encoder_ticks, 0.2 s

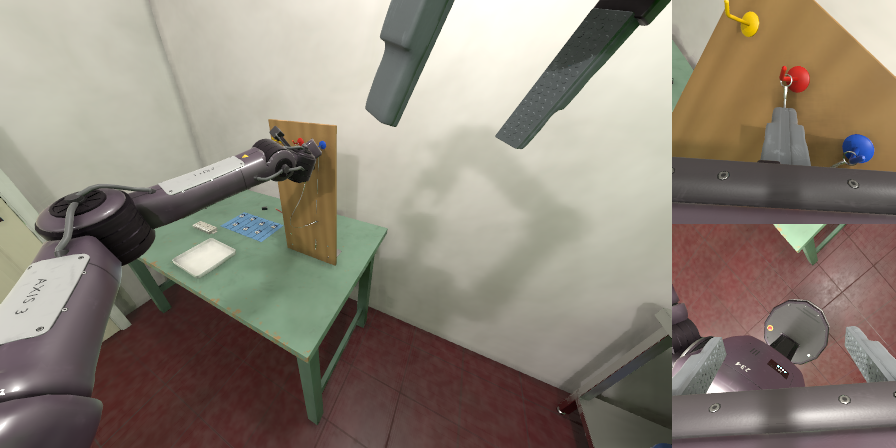R joints 171 20 -131 80 84 101 92, 307 -19 659, 8 31 -95, 61 -77 -20, 110. L joints 104 39 -97 71 -28 -47 -34, 822 300 476, 94 33 -14, 35 -76 54, 0. Torso joints 746. Camera 143 22 677, 81 20 -55, 24 -97 0
3988,2272,562,2963,3002,3200,3091,110,3231,2488,950,2855,1731,1513,1662,0,746

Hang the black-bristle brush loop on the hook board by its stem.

3988,2272,562,2963,3002,3200,3091,110,3231,2488,950,2855,1731,1513,1663,32,746
